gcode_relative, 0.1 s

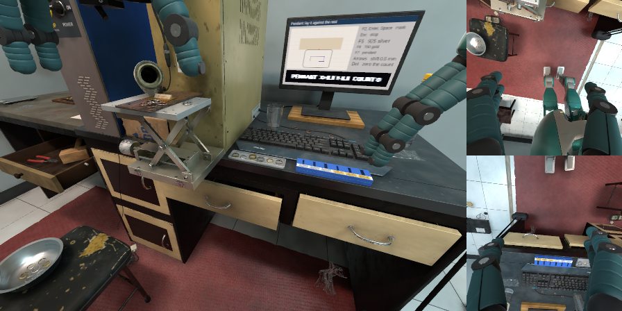R 403 -178 925, 2 0 -100, 0 100 0, 126, tips 0 -75 146, 12 74 147, -12 74 147. L 337 156 1019, 2 0 -100, 0 -100 0, 126, tips 0 75 145, 12 -74 147, -12 -74 147. Base. Head 12 30. Camera 194 18 1020, 85 18 -50, 20 -98 0

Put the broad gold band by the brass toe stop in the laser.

T1 G91 G1 X-0.1 Y-0.8 Z1.2 A0.0 B0.3 C0.0 S126.1
T2 G91 G1 X0.4 Y0.5 Z1.8 A-0.1 B0.4 C-0.1 S126.1
